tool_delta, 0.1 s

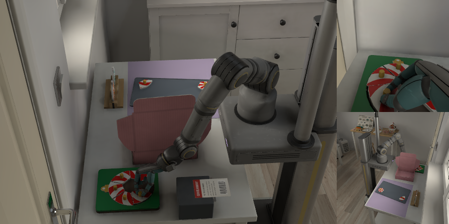R -98 1173 999, -24 81 -54, -93 -3 38, 2, tips 14 29 105, 14 50 106, 5 38 52. Base. Camera 1200, 0 64 77, 100 1 0

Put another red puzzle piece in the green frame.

R503499503499500501498t501510497i501490497m500500500 B500500500
